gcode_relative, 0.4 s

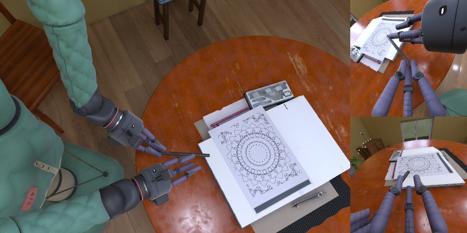R 592 185 883, 68 68 -28, 72 -55 42, 27. L 491 195 877, 80 -13 -58, -8 -99 11, 13. Camera 577 40 1650, -9 32 -94, 95 31 2

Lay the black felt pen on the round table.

T1 G91 G1 X17.1 Y17.7 Z-8.6 A0.5 B0.2 C0.5 S27.9
T2 G91 G1 X0.0 Y-0.1 Z0.0 A0.0 B0.0 C0.0 S10.5
